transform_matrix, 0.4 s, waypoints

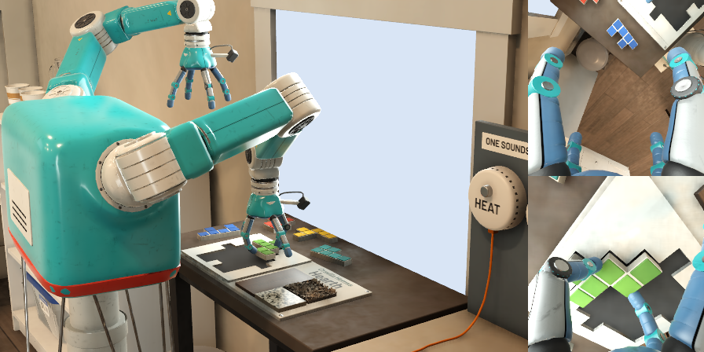R 408 50 33, 0 1 -100, -100 -6 0, 44, tips 0 -28 122, 98 0 107, 0 29 122, -98 0 107. L 368 306 327, 0 0 -100, 0 -100 0, 126, tips 0 73 123, 73 0 123, 0 -73 123, -73 0 123. Base. Camera -405 -1605 699, 43 87 -26, 89 -45 -2
right matrix: 0.056 -0.998 -0.003 0.408 -0.998 -0.056 0.007 0.050 -0.007 0.002 -1.000 0.033; gripper: 0.044; thumb: 0.000 -0.028 0.122; index: 0.098 0.000 0.107; middle: 0.000 0.029 0.122; ring: -0.098 0.000 0.107
left matrix: 1.000 0.001 -0.001 0.368 0.001 -1.000 -0.001 0.306 -0.001 0.001 -1.000 0.327; gripper: 0.126; thumb: 0.000 0.073 0.123; index: 0.073 0.000 0.123; middle: 0.000 -0.073 0.123; ring: -0.073 0.000 0.123
base: 0.000 0.000 0.000

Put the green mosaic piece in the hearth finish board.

right matrix: 0.048 -0.999 -0.001 0.408 -0.999 -0.048 0.007 0.050 -0.007 0.001 -1.000 0.027; gripper: 0.030; thumb: 0.000 -0.005 0.110; index: 0.098 0.000 0.106; middle: 0.000 -0.005 0.103; ring: -0.098 0.000 0.106
left matrix: 1.000 0.000 0.000 0.367 0.000 -1.000 -0.001 0.306 0.000 0.001 -1.000 0.327
base: 0.001 0.000 0.000
